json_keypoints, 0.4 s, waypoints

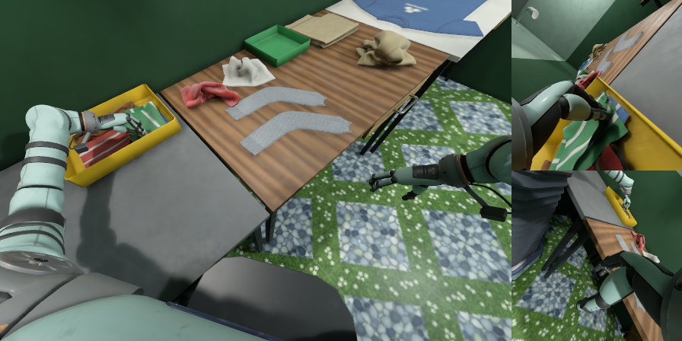R 426 -240 842, 0 -1 -100, 15 99 -1, 61, tips 13 3 105, 18 77 106, 4 77 105. L 485 527 824, 25 -23 -94, -70 63 -34, 0, tips 13 -35 106, 17 -42 105, 5 -39 106. Base. Head 14 49. Camera 168 20 1287, 48 16 -86, 24 -97 -5
{"right": {"points": [426.6, -238.7, 962.1, 420.2, -279.8, 842.4, 432.1, -199.5, 841.8], "thumb": [12.9, 3.0, 105.1], "index": [17.8, 76.6, 105.7], "middle": [3.5, 76.7, 105.5]}, "left": {"points": [454.1, 554.9, 936.6, 477.5, 533.1, 820.5, 491.5, 520.6, 827.4], "thumb": [13.1, -35.3, 105.7], "index": [17.2, -41.9, 105.4], "middle": [4.7, -38.9, 105.8]}, "base": [0.0, 0.0, 0.000], "head": [0.250, 0.848]}

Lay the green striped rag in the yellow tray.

{"right": {"points": [426.4, -238.7, 962.2, 420.1, -279.9, 842.5, 432.0, -199.4, 841.8], "thumb": [13.0, 3.1, 104.9], "index": [17.8, 76.0, 105.7], "middle": [3.5, 76.5, 105.4]}, "left": {"points": [451.2, 559.4, 935.2, 473.5, 537.7, 818.9, 487.1, 524.7, 825.7], "thumb": [14.2, -53.8, 98.9], "index": [16.4, -31.3, 101.5], "middle": [4.4, -33.4, 102.5]}, "head": [0.248, 0.848]}
